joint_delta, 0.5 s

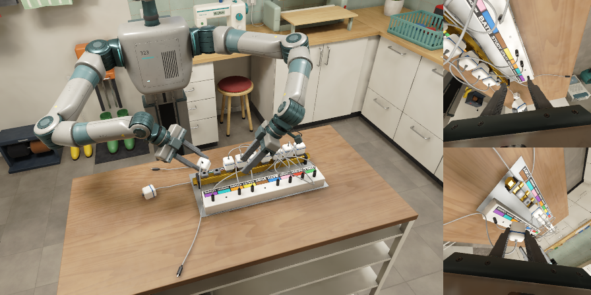R joints 73 29 -75 103 84 -56 34, 620 58 186, 12 68 -73, -60 63 49, 39. L joints 99 41 -113 76 -43 68 96, 669 208 179, -15 -56 -82, 97 -26 -1, 57. Torso joints 770. Base. Camera 1502 -71 949, -77 18 -62, 27 96 -5

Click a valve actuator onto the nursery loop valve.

R482475464562468531155490 B500500500
